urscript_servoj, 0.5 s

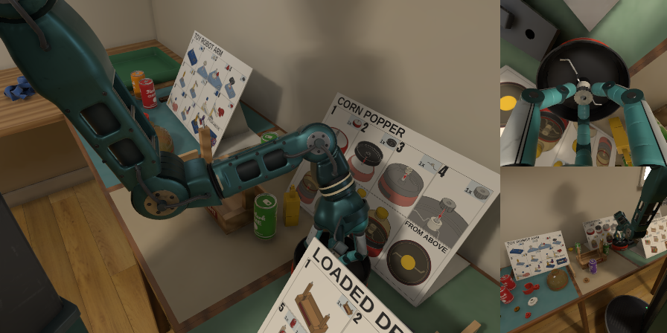R joints 50 12 95 -32 -83 -127, 298 -344 881, 0 0 -100, 26 96 0, 27, tips 0 -22 152, 19 11 152, -19 11 153. Torso joints 764. Base. Camera -192 -420 1455, 71 37 -60, 45 -89 -1
servoj([0.8648, 0.2020, 1.6581, -0.5612, -1.4428, -2.2142])
rq_move(208)
set_thumb([0.000, -0.022, 0.152])
set_index([0.019, 0.011, 0.152])
set_middle([-0.019, 0.011, 0.153])
set_torso([0.764])
set_base([0.000, 0.000, 0.0000])

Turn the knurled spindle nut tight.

servoj([0.8648, 0.2014, 1.6592, -0.5617, -1.4439, -2.2129])
rq_move(247)
set_thumb([0.000, 0.008, 0.136])
set_index([-0.016, -0.009, 0.127])
set_middle([0.018, -0.010, 0.126])
set_base([0.000, 0.000, 0.0003])
